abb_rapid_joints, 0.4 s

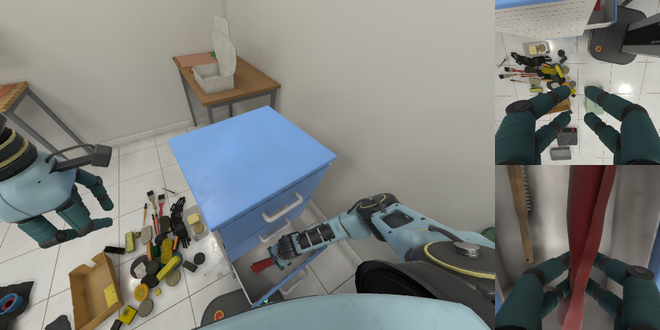R joints 40 40 -114 88 27 -41 -109, 268 -200 499, 9 3 -100, -95 -29 -9, 6, tips 19 -5 131, 19 18 130, -19 13 129, -19 -11 128. L joints 118 64 -83 132 -59 105 -97, 308 201 1081, 0 0 -100, -98 -18 0, 16, tips 19 16 131, 19 -16 131, -19 -16 131, -19 16 131. Torso joints 650. Base. Head -15 49. Camera 128 -20 1348, 64 -17 -75, -26 -97 0
T_ROB_R: MoveAbsJ [39.7,40.0,-113.5,87.7,27.0,-41.0,-108.9], vmax, fine, tool0;
T_ROB_R: g_MoveTo 6.2;
T_ROB_R: Set_thumb [19.1,-4.6,131.3];
T_ROB_R: Set_index [18.6,17.8,129.7];
T_ROB_R: Set_middle [-18.6,13.0,128.7];
T_ROB_R: Set_ring [-18.6,-11.5,128.0];
T_ROB_L: MoveAbsJ [117.9,64.4,-82.8,132.0,-58.6,104.8,-97.0], vmax, fine, tool0;
T_ROB_L: g_MoveTo 15.8;
T_ROB_L: Set_thumb [18.6,16.1,131.1];
T_ROB_L: Set_index [18.6,-15.9,131.3];
T_ROB_L: Set_middle [-18.6,-16.1,130.8];
T_ROB_L: Set_ring [-18.6,16.1,131.0];
Set_torso [650.4];
Set_base [0.0,0.0,0.0];
Set_head [-14.9,48.7];

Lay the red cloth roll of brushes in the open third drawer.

T_ROB_R: MoveAbsJ [30.7,29.9,-108.2,66.4,11.8,-29.7,-100.7], vmax, fine, tool0;
T_ROB_R: g_MoveTo 0.0;
T_ROB_R: Set_thumb [18.7,13.3,121.3];
T_ROB_R: Set_index [18.6,-4.1,120.6];
T_ROB_R: Set_middle [-18.6,-3.3,121.4];
T_ROB_R: Set_ring [-18.6,1.3,122.3];
T_ROB_L: g_MoveTo 15.9;
T_ROB_L: Set_thumb [18.5,15.9,131.0];
T_ROB_L: Set_index [18.6,-15.7,131.3];
T_ROB_L: Set_middle [-18.6,-16.4,130.9];
T_ROB_L: Set_ring [-18.6,16.2,131.5];
Set_base [0.0,0.2,0.0];
